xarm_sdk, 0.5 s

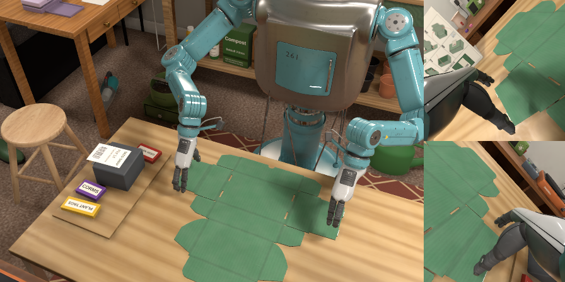R 619 -209 752, -17 0 -99, 99 -1 -17, 96, tips 15 -12 123, 21 106 124, 4 106 125. L 589 230 787, -17 0 -99, -99 0 17, 96, tips 15 12 123, 21 -106 124, 4 -106 125. Base. Camera 1398 247 1728, -66 -32 -68, -42 91 -2
right.set_servo_cartesian([619.1, -208.9, 751.9, -170.2, 0.3, 89.6])
right.set_gripper_position(850)
right.move_thumb(15.0, -12.1, 123.1)
right.move_index(21.2, 105.7, 124.2)
right.move_middle(4.1, 106.3, 125.3)
left.set_servo_cartesian([589.5, 229.7, 787.4, 170.3, 0.1, -90.1])
left.set_gripper_position(850)
left.move_thumb(15.1, 12.0, 123.1)
left.move_index(21.2, -105.7, 124.2)
left.move_middle(4.1, -106.2, 125.3)
base.move(0.0, 0.0, 0.0)

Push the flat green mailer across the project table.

right.set_servo_cartesian([619.2, -209.1, 752.8, -170.2, 0.3, 89.6])
right.move_thumb(15.0, -12.0, 123.1)
right.move_index(21.2, 105.6, 124.3)
left.set_servo_cartesian([619.4, 214.8, 752.3, 170.0, 0.1, -90.1])
base.move(0.0, -0.1, 0.0)
